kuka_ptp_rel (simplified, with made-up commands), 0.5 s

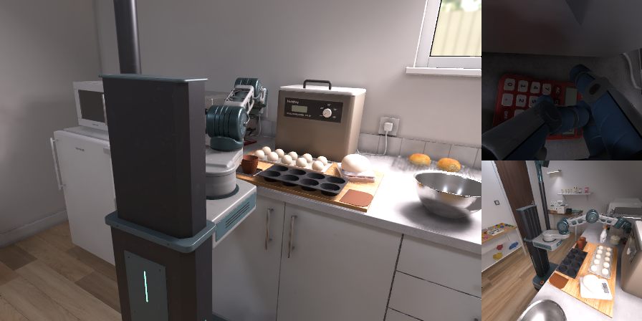R joints -16 5 63 49 -26 29 77, 846 302 909, 46 48 -75, 71 -70 -2, 0, tips 0 25 143, 25 0 168, 0 35 166, -26 0 168. Torso joints 581. Base. Camera -632 -446 1281, 85 43 -31, 46 -89 2

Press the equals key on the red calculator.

PTP_REL {A1 1.83, A2 -1.17, A3 0.04, A4 -4.25, A5 -6.28, A6 14.03, A7 3.49}
SET_ring({ring_x 3.4, ring_y 0.0, ring_z 0.1})
